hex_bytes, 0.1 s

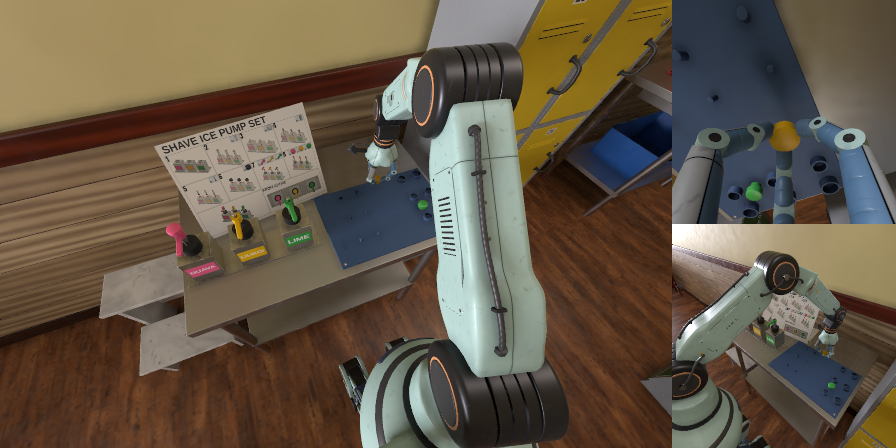R 137 636 600, 0 100 1, 57 -1 82, 24, tips 0 -20 145, 19 10 146, -16 9 146. Base. Head -21 57. Camera 703, 0 84 55, 100 0 0

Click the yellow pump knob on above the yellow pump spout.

86270D755800800800F05800800800800800800800800800800800800800800
